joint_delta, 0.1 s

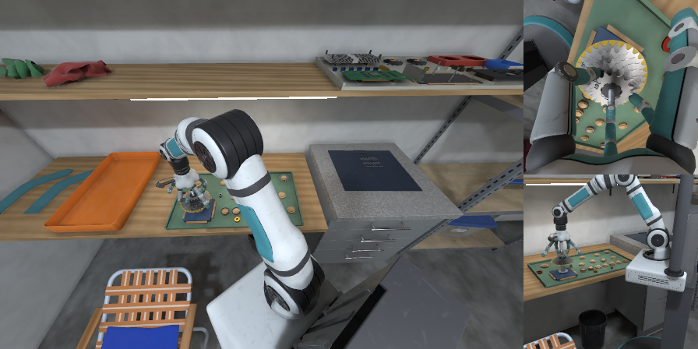R joints -10 26 99 0 55 69, 597 95 147, -1 0 -100, 52 -86 0, 63, tips 0 -39 147, 105 -35 135, 23 32 146, -23 32 147, -104 -34 135. Torso joints 632. Base. Camera 8 139 781, 57 -42 -71, -59 -81 0

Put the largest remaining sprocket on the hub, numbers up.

R500502500500498500485t500502500i500500500m499498500r501499500l500500500 B500500500
